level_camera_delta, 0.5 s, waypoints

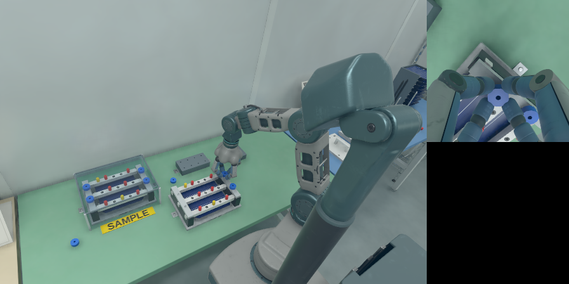R 129 820 783, 0 100 0, 47 0 -88, 21, tips 0 -19 157, 20 0 157, 0 21 157, -20 0 157. Base. Camera 921, 6 64 76, 100 -10 0

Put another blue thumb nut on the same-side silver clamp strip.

R500508500501486500485t500505498i491500496m500491496r509500496 B500500500
